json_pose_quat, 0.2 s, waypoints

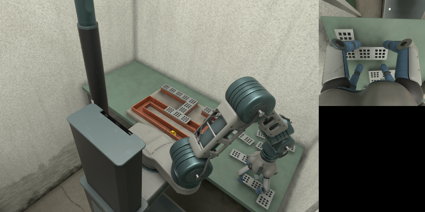R 301 -346 42, 0 0 -100, 68 73 0, 87, tips 0 -53 157, 53 0 157, 0 53 157, -53 0 157. Base. Camera -361 -329 857, 59 47 -66, 66 -75 6
{"arm": {"position": [0.301, -0.346, 0.042], "rotation": [0.000, -0.366, -0.931, -0.001], "gripper": 0.087, "thumb": [0.000, -0.053, 0.157], "index": [0.053, 0.000, 0.157], "middle": [0.000, 0.053, 0.157], "ring": [-0.053, 0.000, 0.157]}, "base": [0.000, 0.000, 0.000]}

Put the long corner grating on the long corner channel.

{"arm": {"position": [0.302, -0.345, 0.036], "gripper": 0.088, "middle": [0.000, 0.053, 0.158]}}
